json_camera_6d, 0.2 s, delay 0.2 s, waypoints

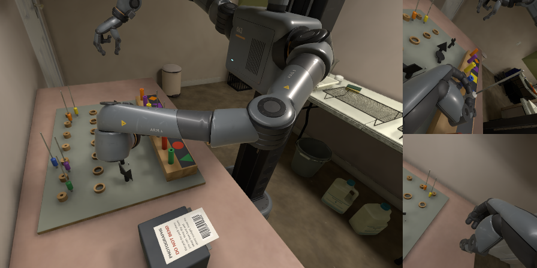R -389 -352 872, -10 79 61, -94 13 -32, 35, tips 17 21 124, 26 73 125, 6 72 125, -13 40 67. L -138 -38 678, 72 -12 68, 69 22 -69, 0, tips 17 -34 107, 25 -55 109, 6 -45 64, -14 -43 57. Base. Camera 1315, 10 -79 -60
{"right": {"position": [-0.389, -0.352, 0.872], "rotation": [0.330, 0.599, -0.729, -0.939, 0.129, -0.318], "gripper": 0.035, "thumb": [0.017, 0.021, 0.124], "index": [0.026, 0.073, 0.125], "middle": [0.006, 0.072, 0.125], "ring": [-0.013, 0.040, 0.067]}, "left": {"position": [-0.138, -0.038, 0.678], "rotation": [0.065, -0.968, -0.243, 0.688, 0.219, -0.691], "gripper": 0.000, "thumb": [0.017, -0.034, 0.107], "index": [0.025, -0.055, 0.109], "middle": [0.006, -0.045, 0.064], "ring": [-0.014, -0.043, 0.057]}, "base": [0.000, 0.000, 0.000]}

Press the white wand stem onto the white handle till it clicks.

{"right": {"position": [-0.391, -0.350, 0.871], "rotation": [0.328, 0.596, -0.733, -0.940, 0.127, -0.317], "gripper": 0.035, "thumb": [0.017, 0.021, 0.124], "index": [0.026, 0.073, 0.125], "middle": [0.006, 0.072, 0.125], "ring": [-0.013, 0.040, 0.066]}, "left": {"position": [-0.139, -0.035, 0.679], "rotation": [0.061, -0.968, -0.244, 0.691, 0.217, -0.689], "gripper": 0.000, "thumb": [0.020, -0.049, 0.100], "index": [0.024, -0.040, 0.098], "middle": [0.006, -0.044, 0.064], "ring": [-0.013, -0.042, 0.057]}, "base": [0.000, 0.000, 0.000]}
